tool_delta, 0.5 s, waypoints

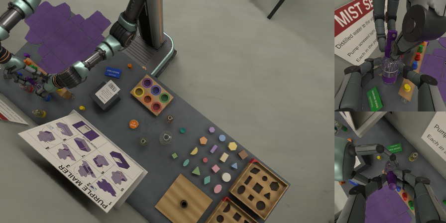R -610 1038 318, 25 91 -35, -95 16 -25, 12, tips 0 -14 145, 12 15 147, -12 15 146. L -594 1077 302, -83 56 0, 19 29 94, 31, tips 0 24 145, 12 -24 146, -12 -24 146. Base. Camera 1303, 0 99 17, 100 0 0

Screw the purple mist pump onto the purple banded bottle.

R502501499500500593488t500529484i500476489m500477489 L500500500500500500485t500470486i500524490m500523492 B500500500
